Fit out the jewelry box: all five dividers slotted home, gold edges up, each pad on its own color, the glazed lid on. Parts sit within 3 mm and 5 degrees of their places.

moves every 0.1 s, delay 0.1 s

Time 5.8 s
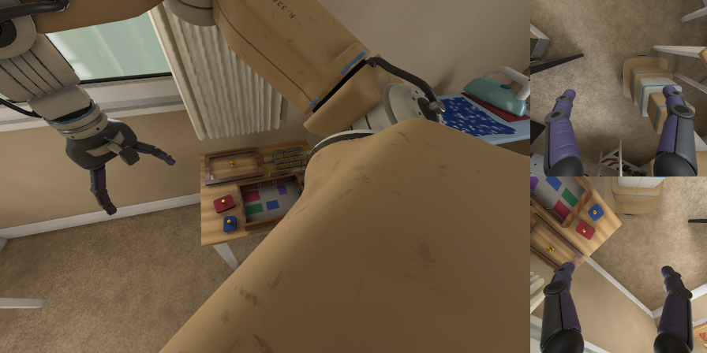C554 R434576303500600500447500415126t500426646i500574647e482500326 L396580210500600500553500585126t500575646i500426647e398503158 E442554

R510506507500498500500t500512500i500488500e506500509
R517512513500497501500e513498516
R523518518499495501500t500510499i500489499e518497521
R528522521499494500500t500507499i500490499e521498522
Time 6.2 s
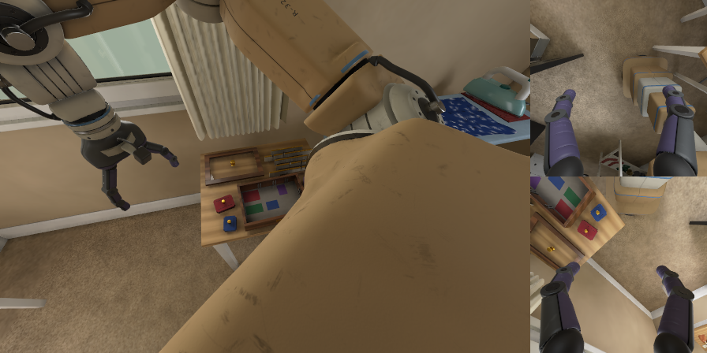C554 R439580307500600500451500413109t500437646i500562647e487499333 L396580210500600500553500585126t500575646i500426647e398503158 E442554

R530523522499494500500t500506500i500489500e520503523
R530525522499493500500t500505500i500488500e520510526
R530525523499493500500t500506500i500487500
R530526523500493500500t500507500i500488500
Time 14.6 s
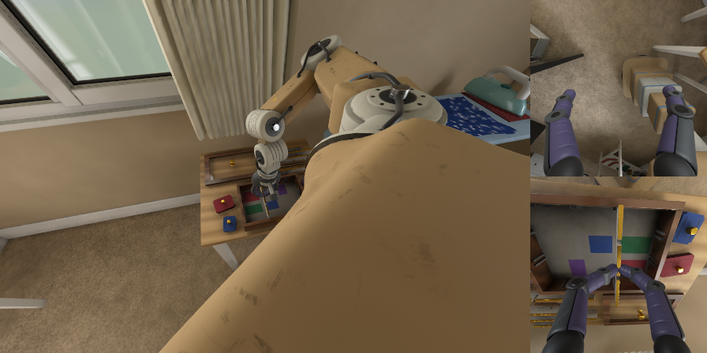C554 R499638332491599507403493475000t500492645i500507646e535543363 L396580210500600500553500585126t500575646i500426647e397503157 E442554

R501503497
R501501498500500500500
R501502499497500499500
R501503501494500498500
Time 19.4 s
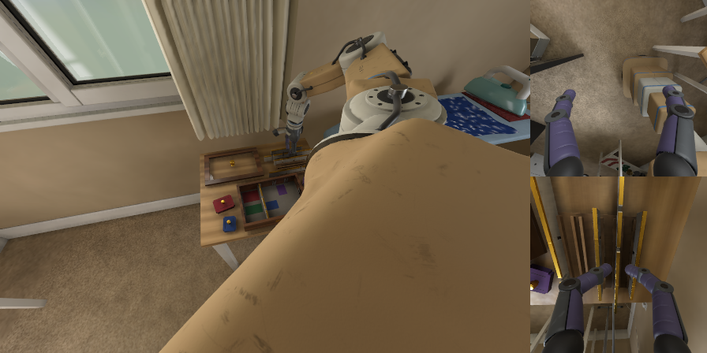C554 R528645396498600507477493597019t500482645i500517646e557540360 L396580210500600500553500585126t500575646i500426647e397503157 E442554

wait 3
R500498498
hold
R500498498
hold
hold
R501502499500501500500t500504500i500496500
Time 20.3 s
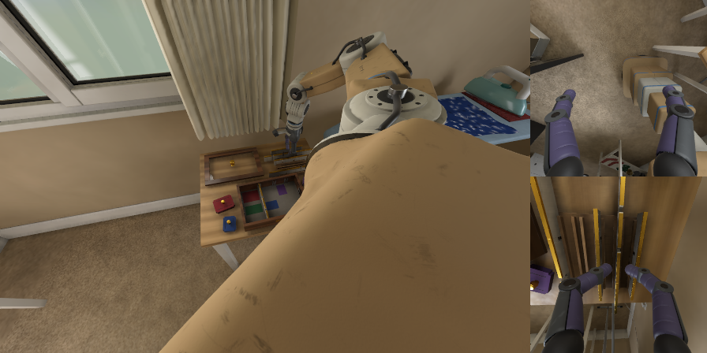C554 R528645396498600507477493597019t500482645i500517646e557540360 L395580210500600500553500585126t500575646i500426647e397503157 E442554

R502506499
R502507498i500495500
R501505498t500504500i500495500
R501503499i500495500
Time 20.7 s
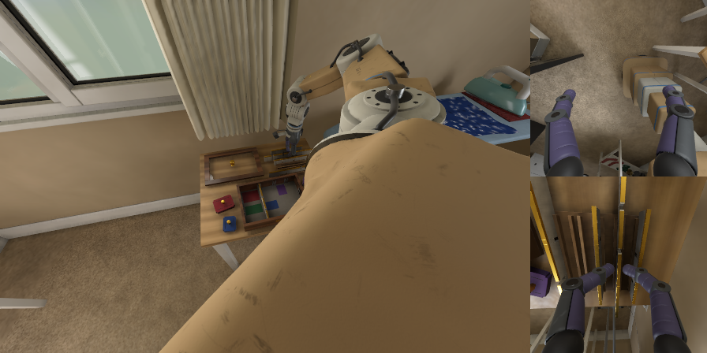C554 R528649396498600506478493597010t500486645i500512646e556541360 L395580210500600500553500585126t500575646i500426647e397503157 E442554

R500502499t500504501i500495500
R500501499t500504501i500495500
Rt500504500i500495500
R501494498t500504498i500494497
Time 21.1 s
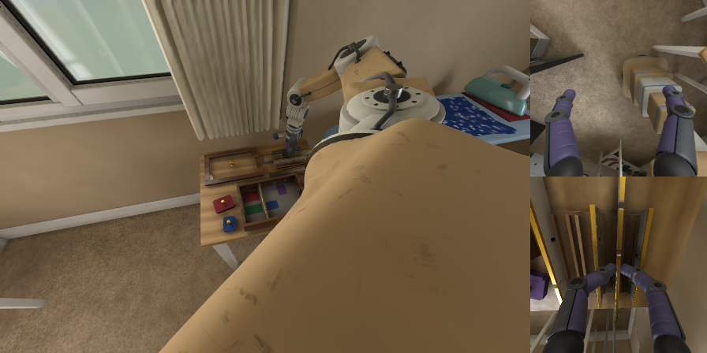C554 R528650396498600507478493597002t500490647i500509647e555542360 L395580210500600500553500585126t500575646i500426647e397503157 E442554

R501486498t500511494i500482490
R500474499t500519489i500472482
R499464497t500521488i500470481
R498461491500498499500
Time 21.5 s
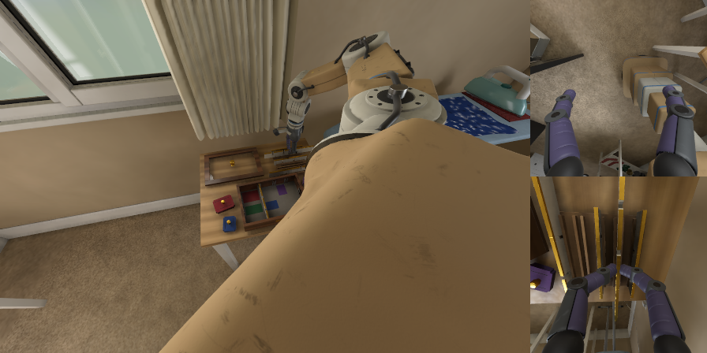C554 R528640396498600507478493597000t500492645i500507646e561538359 L396580210500600500553500585126t500575646i500426647e397503157 E442554

R496464482500494499500
R493473471500484500500
R491484462499474500500
R490492458499466500500
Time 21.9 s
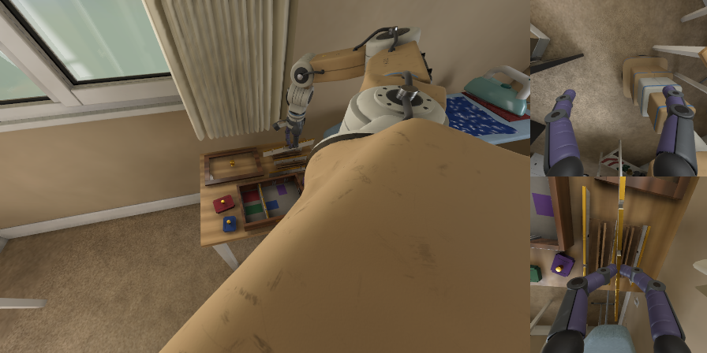C554 R525629385497600507456493590000t500492645i500507646e569535356 L395580210500600500553500585126t500575646i500426647e397503157 E442554

R489497456499460500500
R489499455499459500500
R489499454499458500500
R489499455499458500500
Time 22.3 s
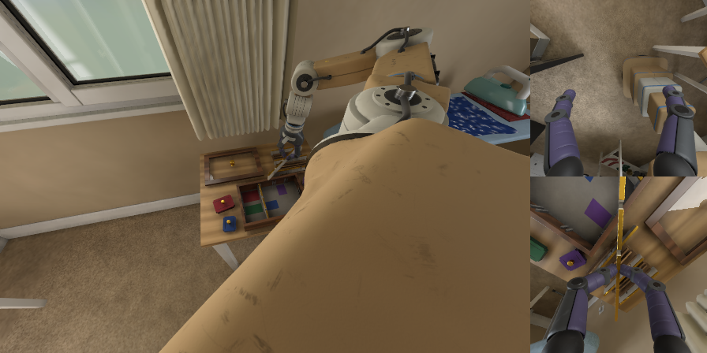C554 R520629366494600504413493549000t500492645i500507646e572535354 L395580210500600500553500585126t500575646i500426647e397503157 E442554

R489499454499457500500
R489498455499458500500
R489498456499459500500
R489498455499458500500
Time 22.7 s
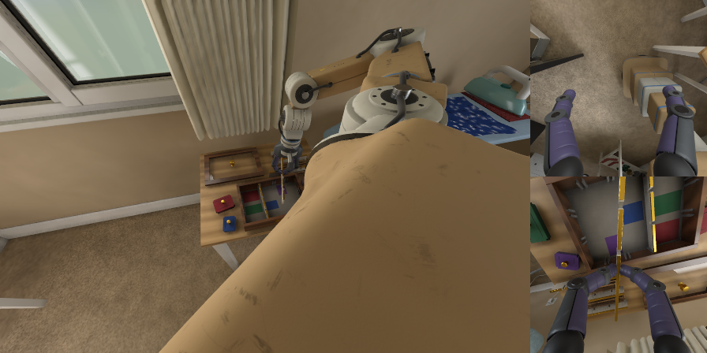C554 R516628347493600499401493487000t500492645i500507646e567536356 L395580210500600500553500585126t500575646i500426647e397503158 E442554

R489499456499459500500e469502513
R490499459499459500500
R491498463499458500500
R494499473499459499500
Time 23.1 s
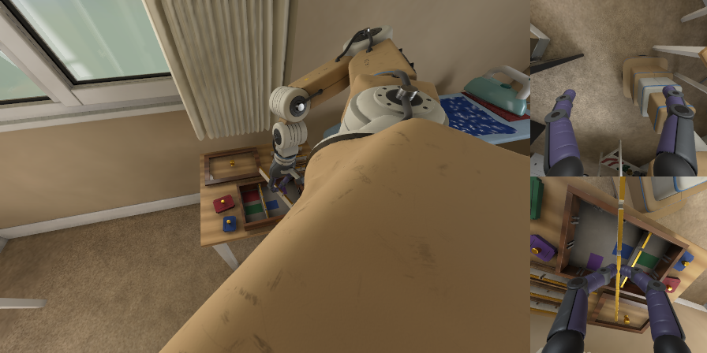C554 R511628329496600495428493431000t500492645i500507646e554537361 L395580210500600500553500585126t500575646i500426647e397503158 E442554

R496499484499458499500
R498499492499459500500
R500499497500459500500
R500501499500460500500e487498502
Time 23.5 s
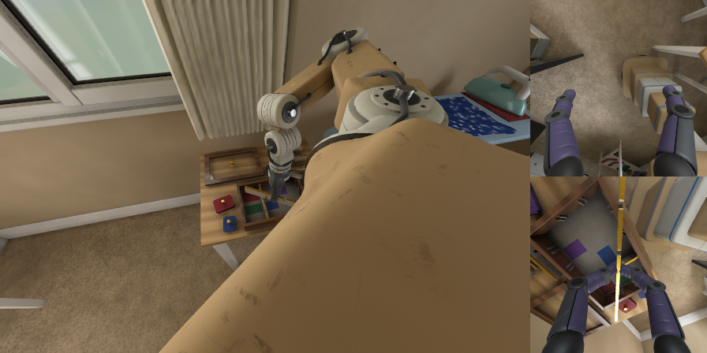C554 R510629325501600493482493402000t500492645i500507646e545538363 L396580210500600500553500585126t500575646i500426647e397503157 E442554

R500506500500465500500
R500512500500474500500
R501516499500483500500
R501513499500492500500
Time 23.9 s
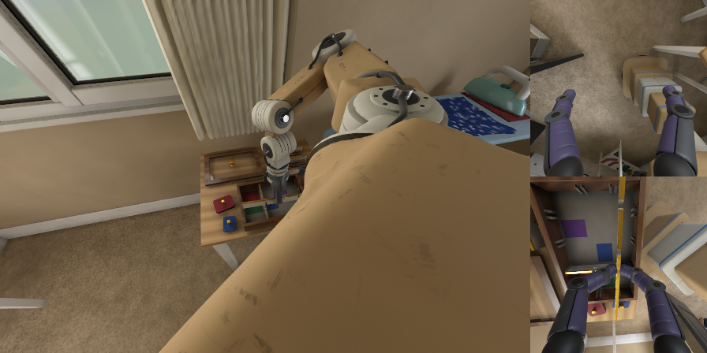C554 R510635325504600493524493403000t500492645i500507646e541540363 L396580210500600500553500585126t500575646i500426647e397503157 E442554

R501509499
hold
R501500499
hold
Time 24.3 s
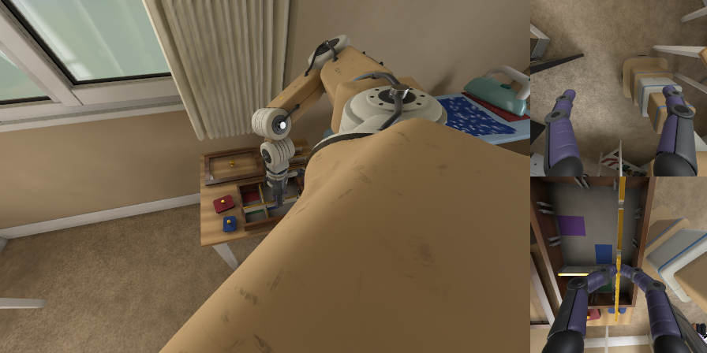C554 R510637325504600494524493403000t500492645i500507646e541542363 L396580210500600500553500585126t500575646i500426647e397503157 E442554

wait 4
R501499500
hold
hold
R500498499
hold
R500501499502500499500
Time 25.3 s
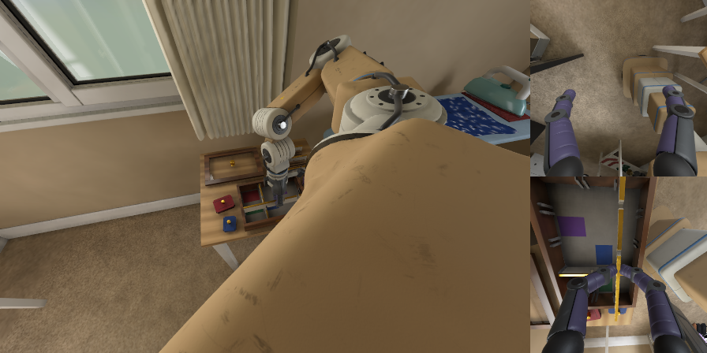C554 R510637325504600493524493403000t500492645i500507646e541542363 L396580210500600500553500585126t500575646i500426647e397503157 E442554

R500504498503500498500
R500504497503500498500
R499504498503500499500
R499504498502500498500
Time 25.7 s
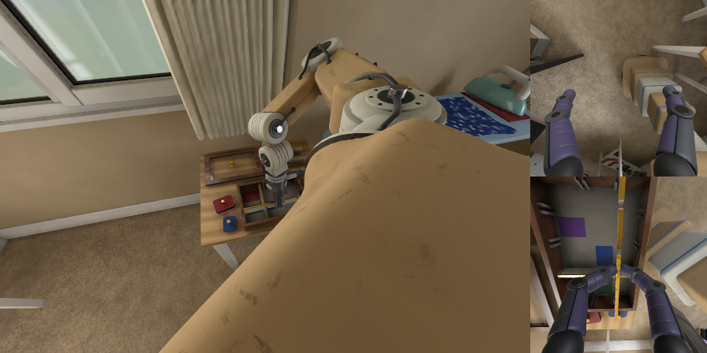C554 R510638325506600497524496403000t500492645i500507646e535544363 L396580210500600500553500585126t500575646i500426647e397503157 E442554

R500503499
R499501499
R500501499499500502500
R501503499499500504500
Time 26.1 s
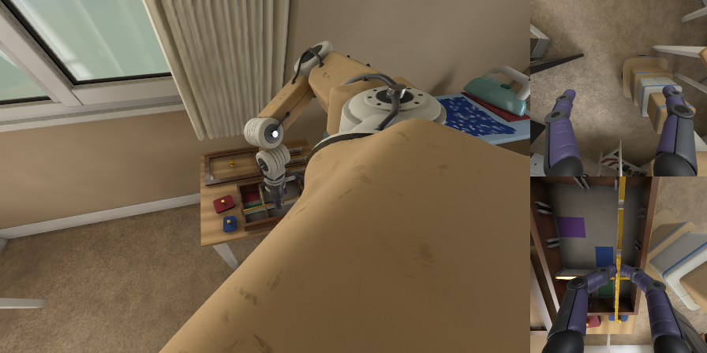C554 R510640325508600498524496403000t500492645i500507646e534545363 L396580210500600500553500585126t500575646i500426647e397503157 E442554

R501504499499500505500
R501504499499500505500
R501503500499500504500
R501502500500500501500
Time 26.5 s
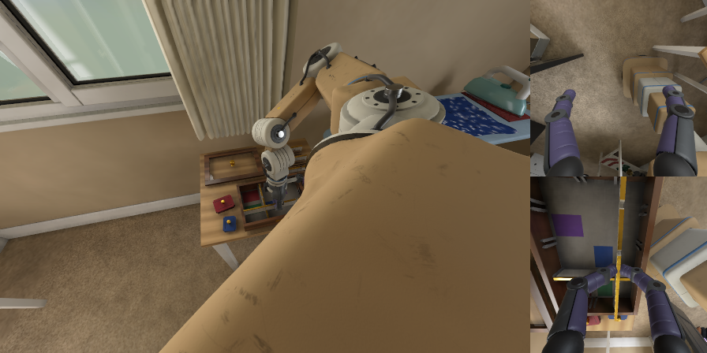C554 R510642325501600496524496403000t500492645i500507646e540545362 L395580210500600500553500585126t500575646i500426647e397503157 E442554

R501502500
R501503499
R501504499
R501504499
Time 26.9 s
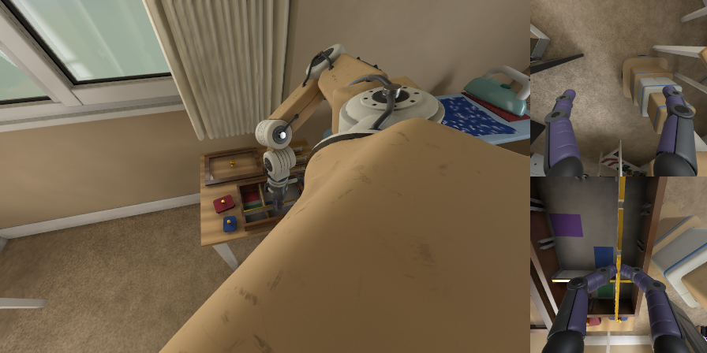C554 R510644325501600497524496403000t500492645i500507646e540546362 L396580210500600500553500585126t500575646i500426647e397503158 E442554

R501504499
R500504499
R500505499
R501505499
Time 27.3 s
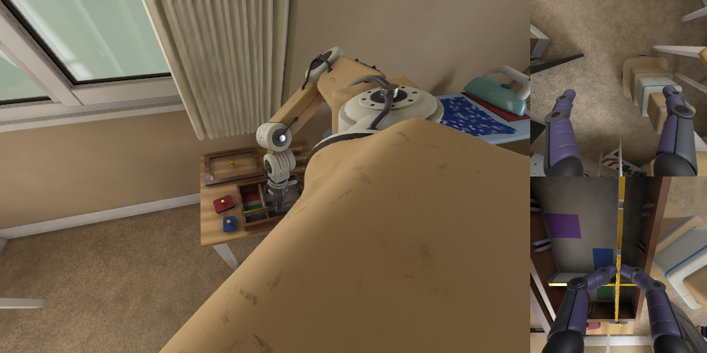C554 R510646325501600496524496403000t500492645i500507646e540548362 L396580210500600500553500585126t500575646i500426647e397503157 E442554

R501504499
R500504499
R500504499
R501504499
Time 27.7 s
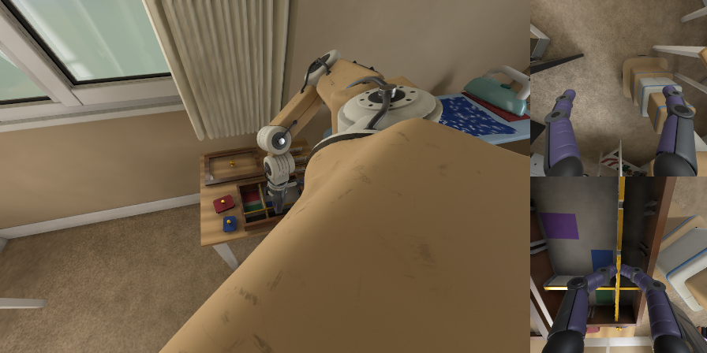C554 R510649325501600496524496403000t500492645i500507646e540549362 L396580210500600500553500585126t500575646i500426647e397503157 E442554

hold
hold
hold
R500499499t500511495i500483492
R500497499t500501500i500498500
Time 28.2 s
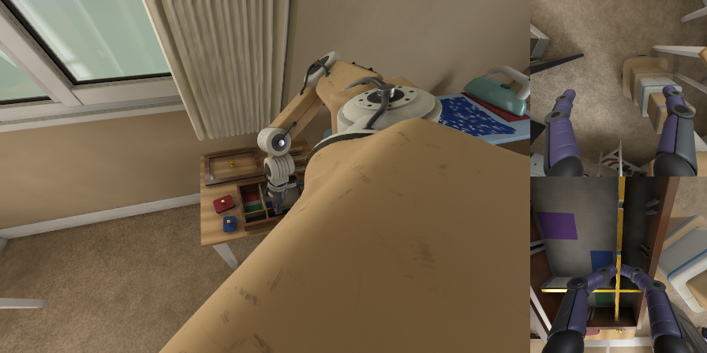C554 R510650325501600497524496403000t500492645i500507646e539549362 L396580210500600500553500585126t500575646i500426647e397503158 E442554

R500496499t500498500i500502500
R500495499t500497500i500504500
R501488499t500493499i500508499
R501480500t500492500i500509500
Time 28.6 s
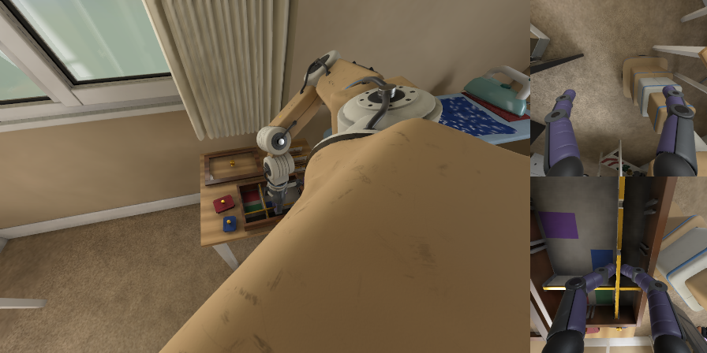C554 R510647325501600496524496403007t500487645i500511646e540548362 L396580210500600500553500585126t500575646i500426647e397503157 E442554

R503474503t500495500i500506500
R506474509t500498501i500503501
R512482521
R517490533499500500500
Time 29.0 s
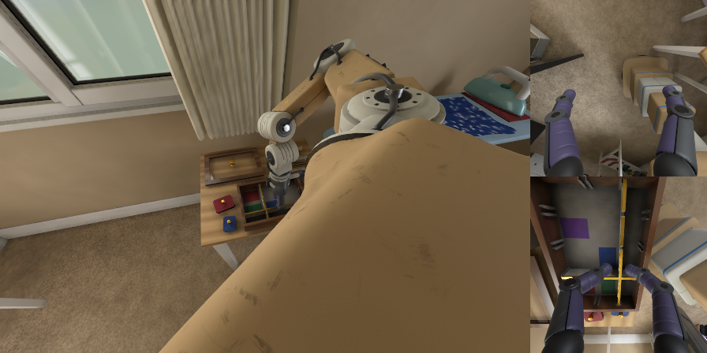C554 R513638330501600496524496403019t500482646i500517647e548542362 L396580210500600500553500585126t500575646i500426647e397503158 E442554

R522496544
R525498550499501499500
R527499553499501499500
R526500552
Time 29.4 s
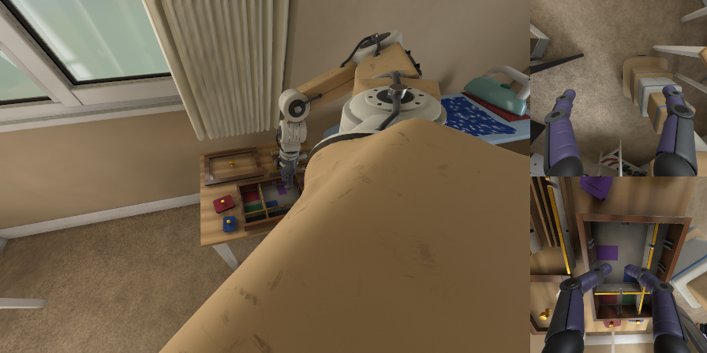C554 R522637351501600494523494403019t500482646i500518647e566537357 L395580210500600500553500585126t500575646i500426647e397503157 E442554

R525504549500500500500
R523508545
R518513534
R512516524
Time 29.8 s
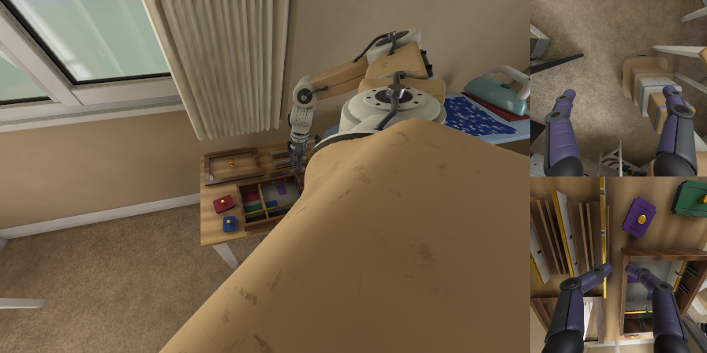C554 R532641370501600493523493403019t500482646i500517647e569537356 L395580210500600500553500585126t500575646i500426647e397503157 E442554

R506513512
R503507502
R501502499
R500500499
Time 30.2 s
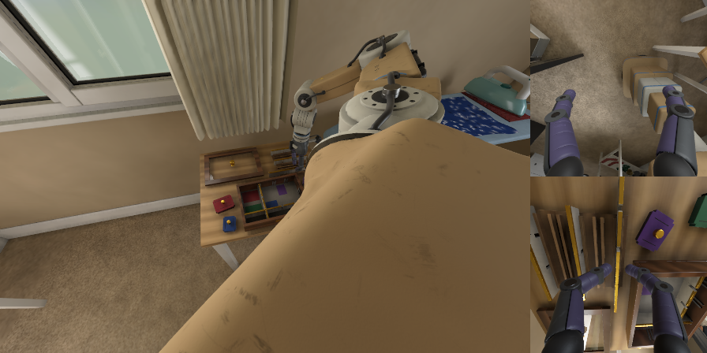C554 R534645373501600493523493403019t500482646i500517647e567538356 L395580210500600500553500585126t500575646i500426647e397503157 E442554

hold
hold
R500502499500501500500t500505500i500495500
R499505499
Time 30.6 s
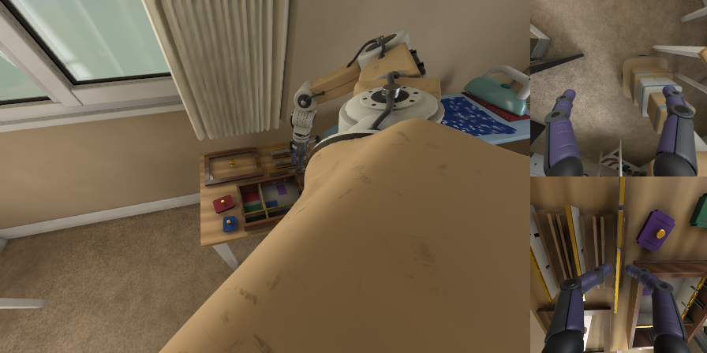C554 R533646373501600493523493403017t500483646i500517647e566538357 L395580210500600500553500585126t500575646i500426647e397503157 E442554

R499506499t500505500i500494500
R500505498t500505500i500494500
R500503498t500505500i500494500
R500502499t500505500i500494500
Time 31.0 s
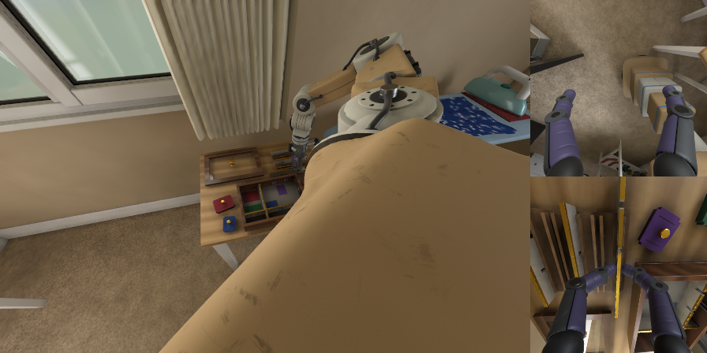C554 R533649373501600493522493403003t500490646i500510647e564539357 L395580210500600500553500585126t500575646i500426647e397503157 E442554

R501501499t500501499i500498499
Rt500508496i500487493
R500495499t500516492i500475486
R500487499t500522488i500469480
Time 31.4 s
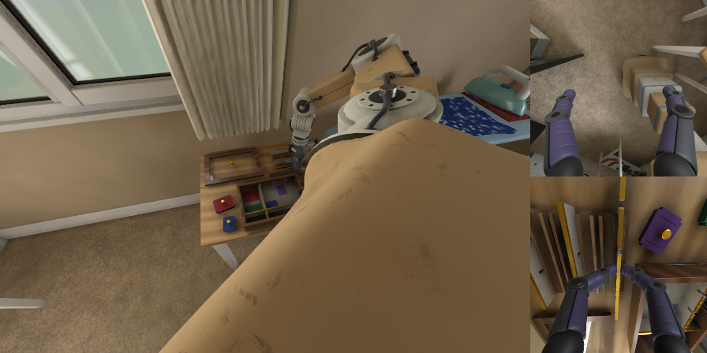C554 R533649373501600493522493403000t500492646i500508646e564540357 L395580210500600500553500585126t500575646i500426647e397503157 E442554

R500475499
R499466497
R494462491
R488463483
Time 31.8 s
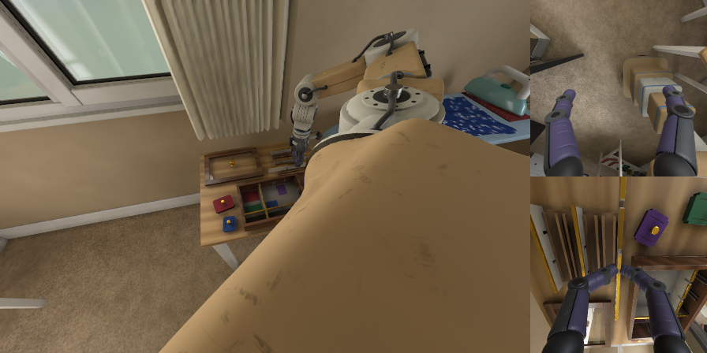C554 R532637372501600494522494403000t500492645i500508646e570536355 L395580210500600500553500585126t500575646i500426647e397503157 E442554

R479472471499500499500
R471482461
R466491455500499499500
R464497452500499499500e465503516
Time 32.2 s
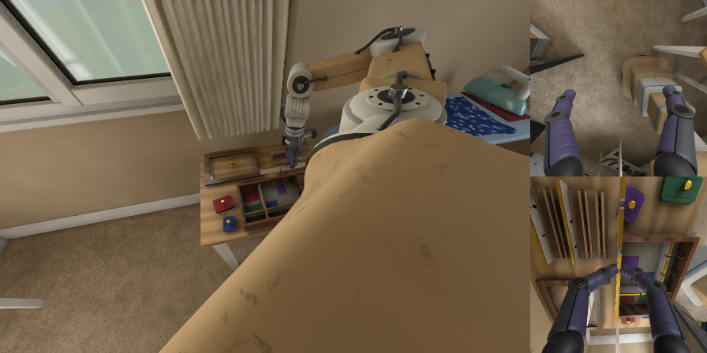C554 R521628357502600494523494403000t500492645i500508646e566536357 L395580210500600500553500585126t500575646i500426647e397503157 E442554

R466502453499499499500e457501517
R470506459499499499500e455505513
R479512470e464508509
R488516481e475509504
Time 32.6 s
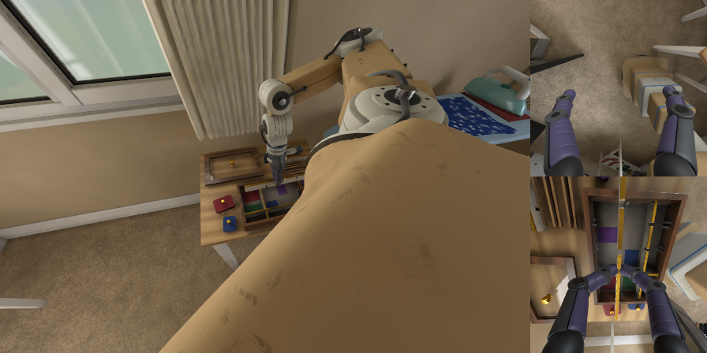C554 R508632340504600494524493403000t500492645i500508646e549538362 L396580210500600500553500585126t500575646i500426647e397503158 E442554

R495513492e487505502
R499508497e493504500
hold
R501500499
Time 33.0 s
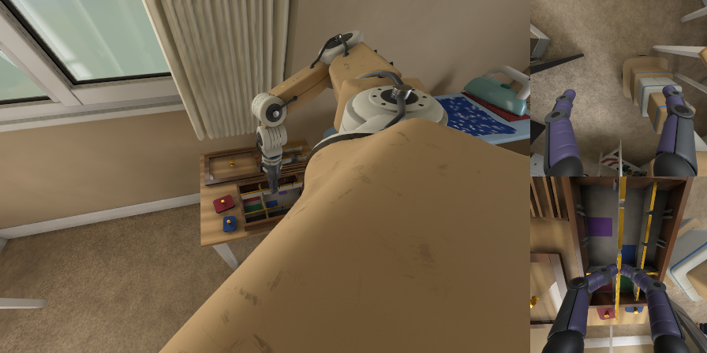C554 R507636338504600493524493403000t500492645i500508646e545540363 L396580210500600500553500585126t500575646i500426647e397503157 E442554

hold
hold
hold
R500501499501499499500
R499503499502499498500
